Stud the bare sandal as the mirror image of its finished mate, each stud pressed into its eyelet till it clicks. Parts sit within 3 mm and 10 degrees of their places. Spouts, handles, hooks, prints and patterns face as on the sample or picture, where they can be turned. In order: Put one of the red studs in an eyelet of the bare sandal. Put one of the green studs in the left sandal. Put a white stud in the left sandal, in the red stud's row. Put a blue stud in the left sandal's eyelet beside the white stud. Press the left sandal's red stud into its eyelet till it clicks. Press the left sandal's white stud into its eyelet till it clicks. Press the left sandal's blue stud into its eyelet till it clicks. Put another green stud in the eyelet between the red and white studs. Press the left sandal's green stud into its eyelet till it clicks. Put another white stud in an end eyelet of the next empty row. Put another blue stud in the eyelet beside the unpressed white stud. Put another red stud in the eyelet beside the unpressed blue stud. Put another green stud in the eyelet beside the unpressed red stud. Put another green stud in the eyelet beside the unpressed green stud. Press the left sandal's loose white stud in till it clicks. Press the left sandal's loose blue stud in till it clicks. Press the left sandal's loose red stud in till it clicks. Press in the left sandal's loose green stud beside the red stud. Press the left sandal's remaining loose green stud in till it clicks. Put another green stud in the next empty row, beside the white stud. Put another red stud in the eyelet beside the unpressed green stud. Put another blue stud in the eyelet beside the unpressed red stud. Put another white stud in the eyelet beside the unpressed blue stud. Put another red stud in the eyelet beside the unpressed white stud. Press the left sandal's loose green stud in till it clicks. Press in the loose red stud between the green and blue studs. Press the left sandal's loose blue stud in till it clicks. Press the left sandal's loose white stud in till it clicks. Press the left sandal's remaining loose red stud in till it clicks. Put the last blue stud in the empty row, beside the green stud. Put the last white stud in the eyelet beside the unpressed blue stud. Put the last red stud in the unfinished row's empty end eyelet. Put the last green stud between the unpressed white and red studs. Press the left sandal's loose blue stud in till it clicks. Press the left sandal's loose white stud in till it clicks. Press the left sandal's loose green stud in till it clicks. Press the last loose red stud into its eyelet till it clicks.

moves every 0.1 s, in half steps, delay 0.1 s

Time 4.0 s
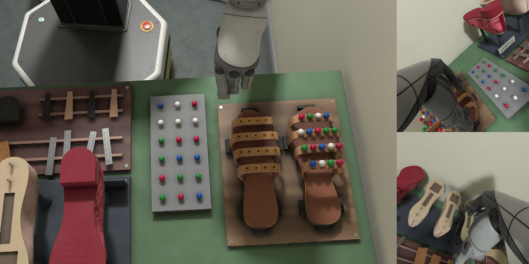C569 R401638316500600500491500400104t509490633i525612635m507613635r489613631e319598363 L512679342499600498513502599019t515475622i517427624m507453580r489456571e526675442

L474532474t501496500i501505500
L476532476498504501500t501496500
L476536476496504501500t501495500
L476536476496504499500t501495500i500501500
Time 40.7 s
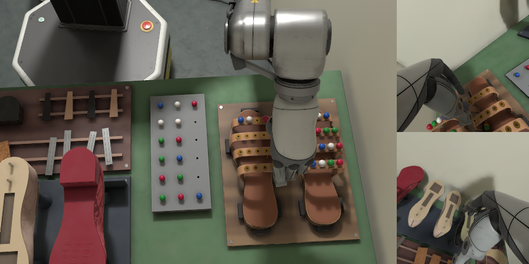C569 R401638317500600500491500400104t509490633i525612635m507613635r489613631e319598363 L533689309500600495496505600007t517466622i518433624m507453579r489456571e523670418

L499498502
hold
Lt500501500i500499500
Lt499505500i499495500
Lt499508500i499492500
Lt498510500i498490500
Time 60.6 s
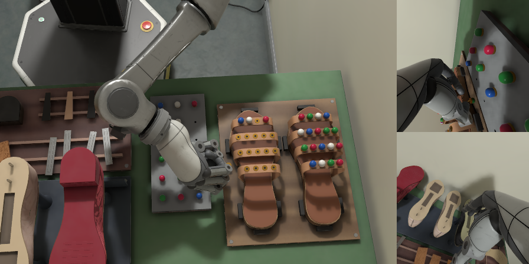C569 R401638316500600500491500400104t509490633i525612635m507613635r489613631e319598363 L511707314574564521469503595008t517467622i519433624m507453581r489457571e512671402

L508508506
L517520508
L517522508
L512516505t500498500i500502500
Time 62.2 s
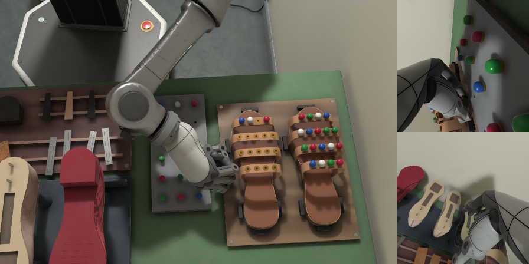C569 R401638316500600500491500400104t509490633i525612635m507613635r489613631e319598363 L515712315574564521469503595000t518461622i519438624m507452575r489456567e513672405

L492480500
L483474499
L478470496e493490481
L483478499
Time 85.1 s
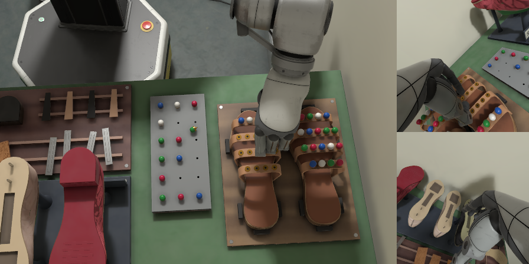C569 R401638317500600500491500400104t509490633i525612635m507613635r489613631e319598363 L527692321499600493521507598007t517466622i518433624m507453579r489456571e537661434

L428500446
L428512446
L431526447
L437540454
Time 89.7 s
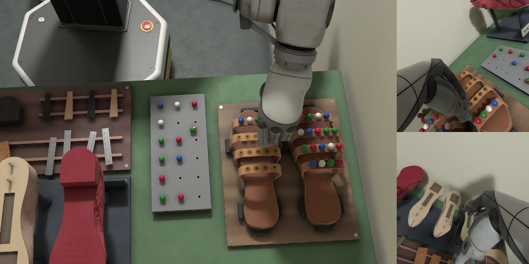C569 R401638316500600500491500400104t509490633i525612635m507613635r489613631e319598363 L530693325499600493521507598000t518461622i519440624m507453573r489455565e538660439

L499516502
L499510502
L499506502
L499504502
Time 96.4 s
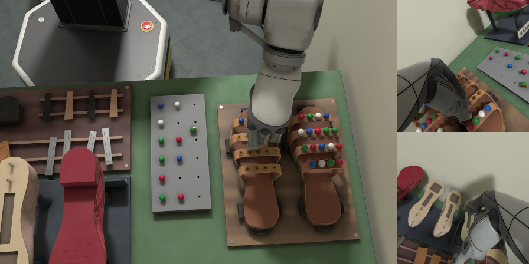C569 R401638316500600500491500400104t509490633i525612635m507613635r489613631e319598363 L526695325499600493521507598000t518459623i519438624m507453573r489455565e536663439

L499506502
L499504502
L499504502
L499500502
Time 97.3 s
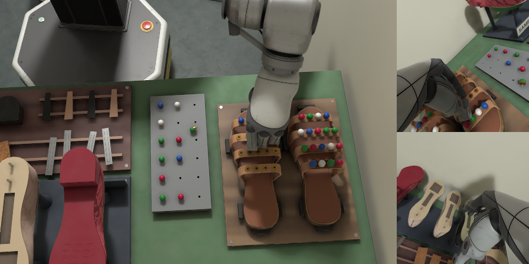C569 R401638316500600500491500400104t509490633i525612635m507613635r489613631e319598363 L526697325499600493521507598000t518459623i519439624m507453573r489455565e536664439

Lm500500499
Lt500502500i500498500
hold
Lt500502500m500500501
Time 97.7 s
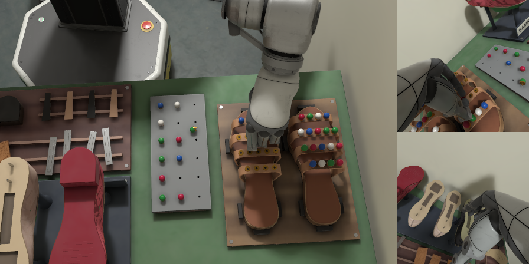C569 R401638316500600500491500400104t509490633i525612635m507613635r489613631e319598363 L526697325499600493521507598000t518460623i519438624m507453572r489455565e536664440

L499490502t499504500i499496500m500501503r500501503
L494482502t499505499m500500506r500501505
L480482502r500501505
L459488503
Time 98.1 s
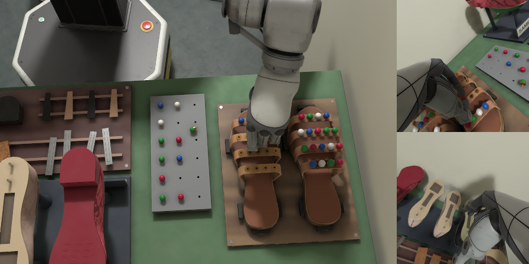C569 R401638316500600500491500400104t509490633i525612635m507613635r489613631e319598363 L526696325499600493521507598004t517464623i518434624m507453575r489456568e536663439

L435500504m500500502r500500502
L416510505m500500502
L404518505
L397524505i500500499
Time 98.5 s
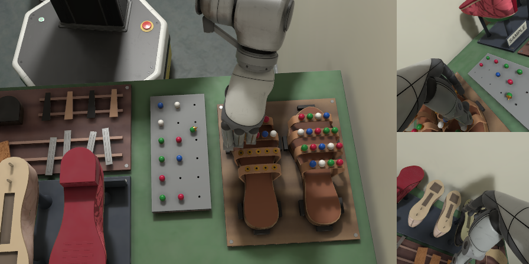C569 R401638316500600500491500400104t509490633i525612635m507613635r489613631e319598363 L513696326499600493521507598007t517466622i518433624m507453579r489457571e533667438

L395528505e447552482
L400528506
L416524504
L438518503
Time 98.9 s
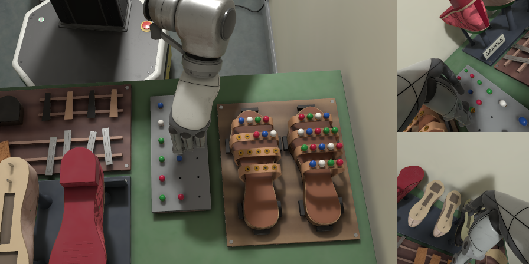C569 R401638316500600500491500400104t509490633i525612635m507613635r489613631e319598363 L491702326499600493520507598007t517466622i518432623m507453580r489457571e522677435

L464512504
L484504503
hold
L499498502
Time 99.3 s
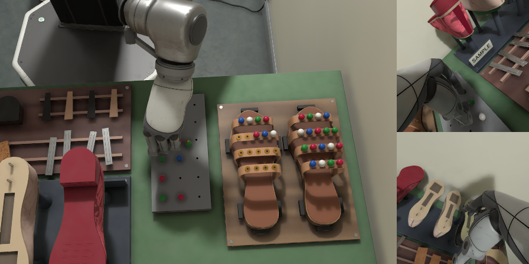C569 R401638316500600500491500400104t509490633i525612635m507613635r489613631e319598363 L483705327499600493521507598007t517466622i518432623m507453580r489457571e517681434

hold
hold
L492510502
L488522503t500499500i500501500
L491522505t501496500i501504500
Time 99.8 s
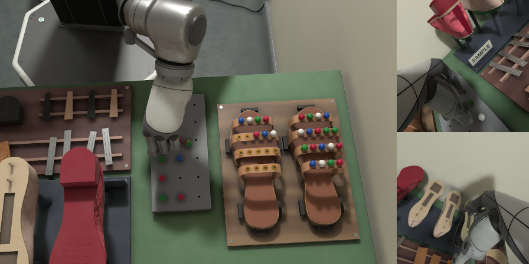C569 R401638316500600500491500400104t509490633i525612635m507613635r489613631e319598363 L482706327499600493521507598007t517466622i518432623m507453580r489457571e517682434

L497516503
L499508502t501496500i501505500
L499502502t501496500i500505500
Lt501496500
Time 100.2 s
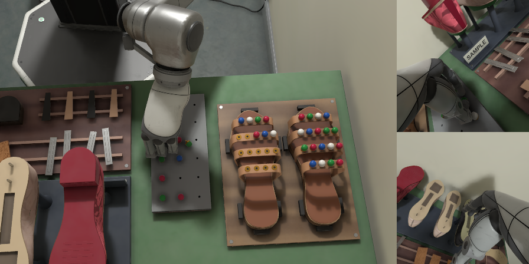C569 R401638316500600500491500400104t509490633i525612635m507613635r489613631e319598363 L481710327499600493521507598002t518462622i519436624m507453580r489457571e515683436

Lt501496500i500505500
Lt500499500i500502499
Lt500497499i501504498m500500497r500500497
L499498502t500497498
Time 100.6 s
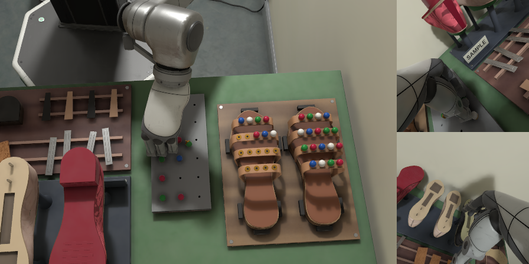C569 R401638317500600500491500400104t509490633i525612635m507613635r489613631e319598363 L481710327499600493521507598000t518460623i519439624m507453580r489457571e515683436

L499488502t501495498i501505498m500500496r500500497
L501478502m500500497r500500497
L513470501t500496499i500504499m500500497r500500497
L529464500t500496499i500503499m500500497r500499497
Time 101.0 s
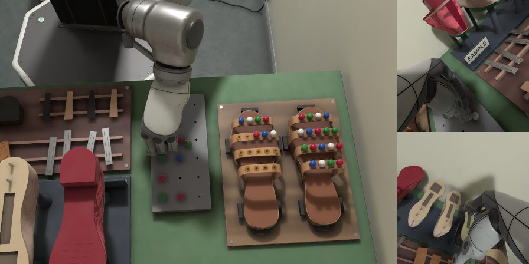C569 R401638316500600500491500400104t509490633i525612635m507613635r489613631e319598363 L481708327499600493521507598000t518460622i519440624m507453576r489456568e516682435

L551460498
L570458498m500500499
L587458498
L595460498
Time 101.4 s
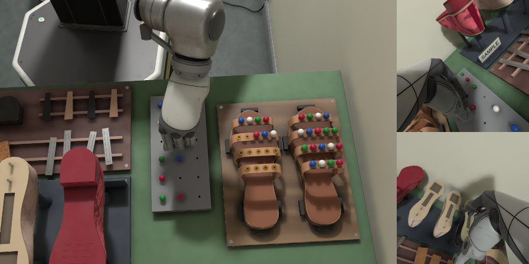C569 R401638316500600500491500400104t509490633i525612635m507613635r489613631e319598363 L492701326499600493521507598000t518461623i519440624m507453573r489456565e523676435

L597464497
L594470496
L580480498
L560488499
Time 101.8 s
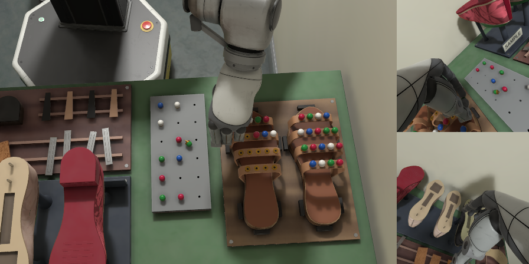C569 R401638316500600500491500400104t509490633i525612635m507613635r489613631e319598363 L513694325499600493521507598000t518461623i519440624m507453573r489455565e533666437

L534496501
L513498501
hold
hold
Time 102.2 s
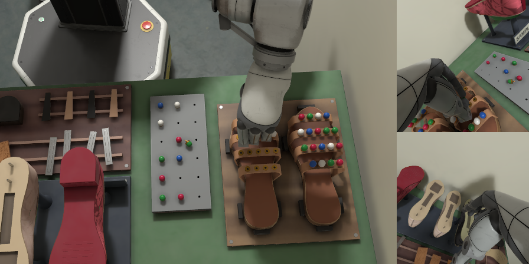C569 R401638316500600500491500400104t509490633i525612635m507613635r489613631e319598363 L522693325499600493521507598000t518461623i519440624m507453573r489455565e536662438

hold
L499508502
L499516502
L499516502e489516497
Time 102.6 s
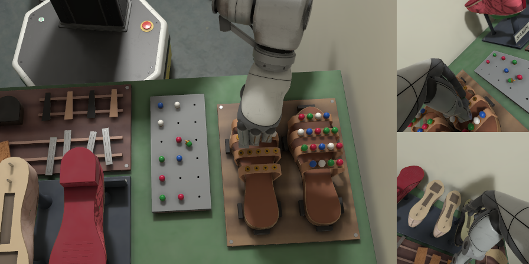C569 R401638316500600500491500400104t509490633i525612635m507613635r489613631e319598363 L522694325499600493521507598000t518461623i519440624m507453573r489455565e536663438

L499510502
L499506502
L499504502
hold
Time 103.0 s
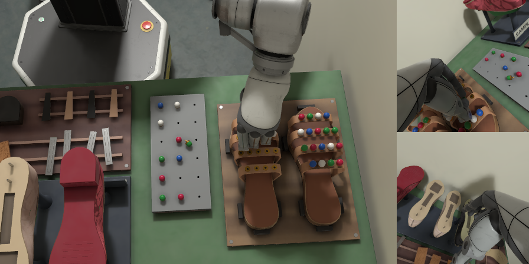C569 R401638316500600500491500400104t509490633i525612635m507613635r489613631e319598363 L522697325499600493521507598000t518461623i519440624m507453573r489455565e534665439

hold
hold
L499498502t500498499i500502499
Lt500499500i500501500
Lt500501500i500499500
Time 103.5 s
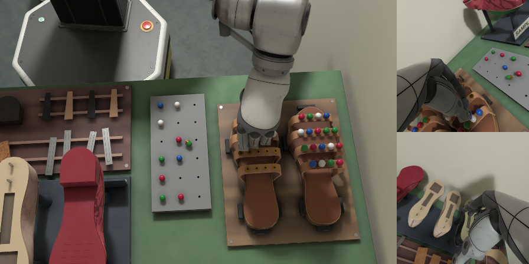C569 R401638316500600500491500400104t509490633i525612635m507613635r489613631e319598363 L522697325499600493521507598000t518460623i519440624m507453573r489455565e534665439

hold
Lt500502500i500498500
hold
L499494502t500503500i500497500m500500501r500500501
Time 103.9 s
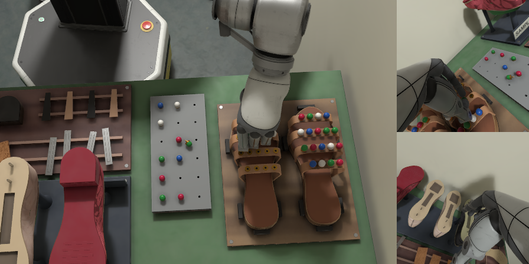C569 R401638316500600500491500400104t509490633i525612635m507613635r489613631e319598363 L522697325499600493521507598000t518462623i519438624m507453573r489455565e534665439

L497486503t499504500i499494500m500500502r500501503
L488482501m500500505r500501505
L472484498m499500505
L452492491m499500505r500500503
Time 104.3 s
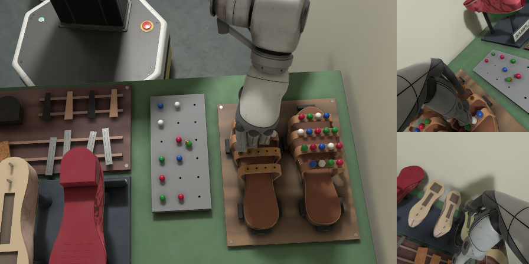C569 R401638317500600500491500400104t509490633i525612635m507613635r489613631e319598363 L521695325499600493521507598007t517465623i518432624m507453576r490457569e535665438

L434504488i500501499r500500502
L417516487i500501499
L410522484
L406526484
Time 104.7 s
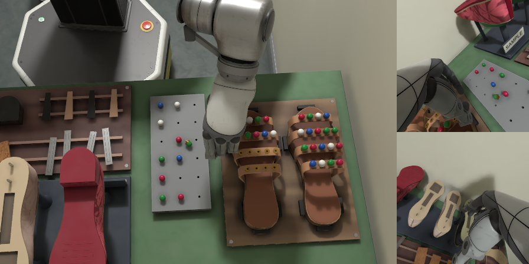C569 R401638316500600500491500400104t509490633i525612635m507613635r489613631e319598363 L506697322499600493521507598007t517466623i518432624m506453580r489457571e530669434

L406528484
L417526487
L435522492
L457514496
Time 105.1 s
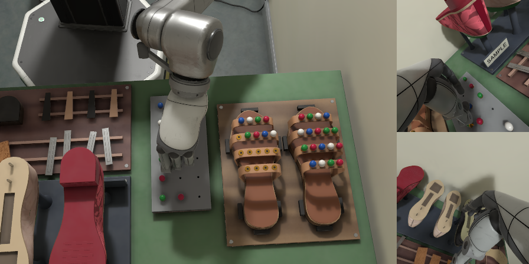C569 R401638316500600500491500400104t509490633i525612635m507613635r489613631e319598363 L487703318499600493521507598007t517466623i518432624m506453580r489457571e520677427

L477508498
hold
hold
hold
L493512504
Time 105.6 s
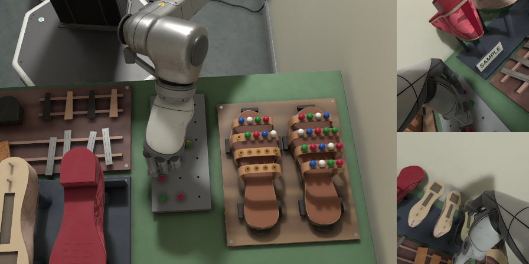C569 R401638316500600500491500400104t509490633i525612635m507613635r489613631e319598363 L483705317499600493521507598007t517466623i518432624m506453580r489457571e517680426

L488524503t500497500i500502500
L490524503t501494500i501505500
L497516503
Lt501494500i501505500
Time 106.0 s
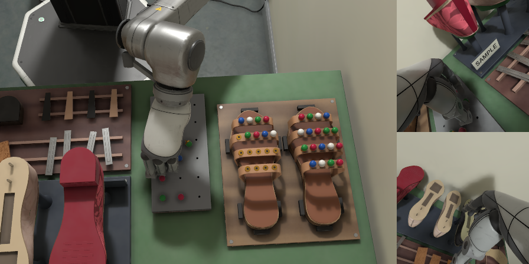C569 R401638316500600500491500400104t509490633i525612635m507613635r489613631e319598363 L482709317499600493521507598004t517464623i518433624m506453580r489457571e515681427

L499500502t501494500i500505500
Lt500499500i500505500
Li500505500
L498500501t500496498i500503498
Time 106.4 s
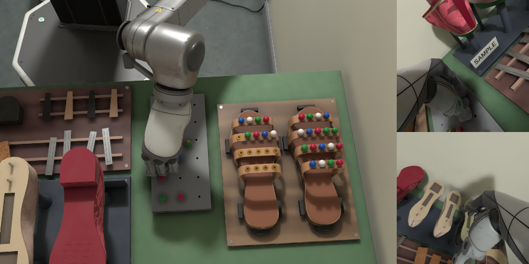C569 R401638317500600500491500400104t509490633i525612635m507613635r489613631e319598363 L482710318499600493521507598000t518459623i519438625m506453580r489457571e515681427

Lt501493497i501504497m500500497r500500497
L499498502t501493498i501502498
L499488502t501494498m500500496r500500497
L501478502m500500497r500500497
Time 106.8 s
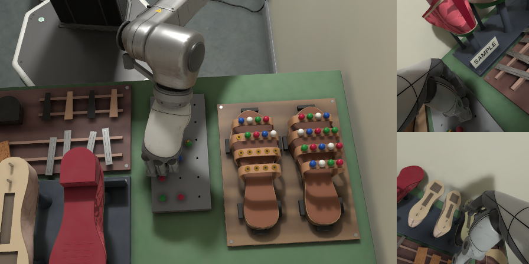C569 R401638316500600500491500400104t509490633i525612635m507613635r489613631e319598363 L482710318499600493521507598000t518460623i519439624m507453578r489456569e515682427

L514472504m500500497r500500497
L529470506
L547466511m500500498r500499498
L563462515
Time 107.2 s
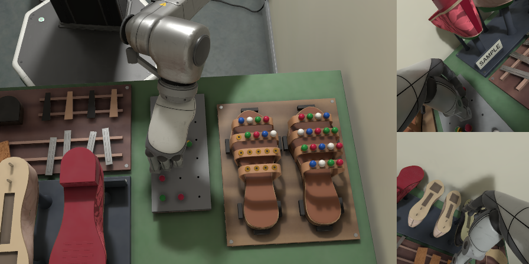C569 R401638316500600500491500400104t509490633i525612635m507613635r489613631e319598363 L485706318499600493521507598000t518459623i520438624m507453574r490456566e518679427

L576458518
L584458517e542464521
L587462519
L582468518
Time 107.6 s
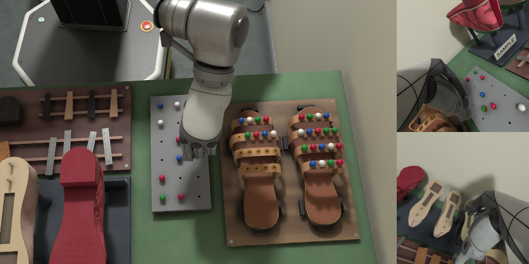C569 R401638317500600500491500400104t509490633i525612635m507613635r489613631e319598363 L501697321499600493521507598000t518459623i520438624m507453573r489455565e527672432

L569476515r500500501
L553486512
L531494508
L512498505
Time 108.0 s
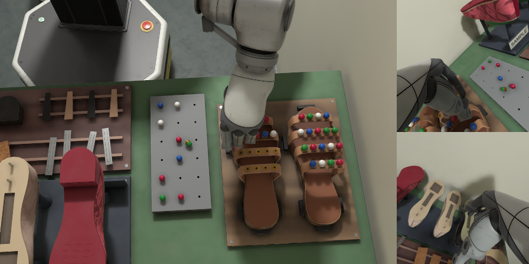C569 R401638317500600500491500400104t509490633i525612635m507613635r489613631e319598363 L516693324499600493521507598000t518459623i520438624m507453573r489456565e534665437

hold
L499498502
hold
hold
L499508502
